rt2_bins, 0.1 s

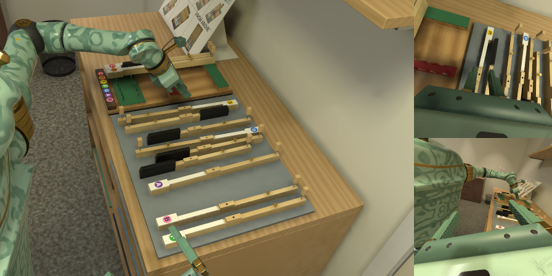R 395 -62 241, -41 91 -7, 83 41 38, 110. L 515 545 106, 59 16 -79, 26 -97 0, 24. Base. Camera 399 -382 814, 16 71 -69, 99 -12 10

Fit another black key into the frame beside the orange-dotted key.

0 128 128 128 128 128 128 0 134 113 126 128 128 128 199 128 128 128
